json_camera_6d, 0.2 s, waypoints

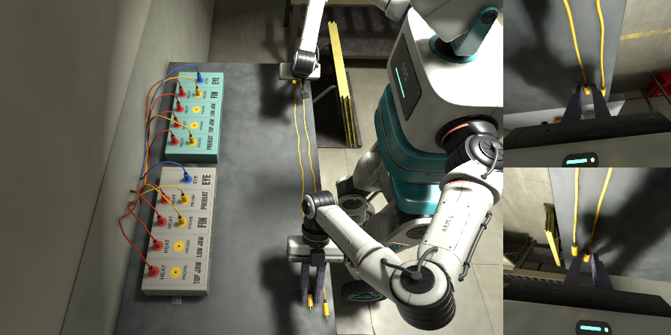R 157 -318 1353, 0 -3 100, -100 -2 0, 22. L 148 325 929, -2 93 37, 100 2 1, 21. Base. Camera 971, 1 -55 -83
{"right": {"position": [0.157, -0.318, 1.353], "rotation": [-0.016, 1.000, 0.026, -1.000, -0.016, 0.003], "gripper": 0.022}, "left": {"position": [0.148, 0.325, 0.929], "rotation": [-0.001, -0.366, 0.931, 1.000, 0.015, 0.007], "gripper": 0.021}, "base": [0.000, 0.000, 0.000]}

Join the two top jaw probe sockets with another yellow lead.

{"right": {"position": [0.157, -0.318, 1.353], "rotation": [-0.016, 1.000, 0.026, -1.000, -0.016, 0.003], "gripper": 0.022}, "left": {"position": [0.148, 0.325, 0.929], "rotation": [-0.001, -0.366, 0.931, 1.000, 0.017, 0.008], "gripper": 0.021}, "base": [0.000, 0.000, 0.000]}
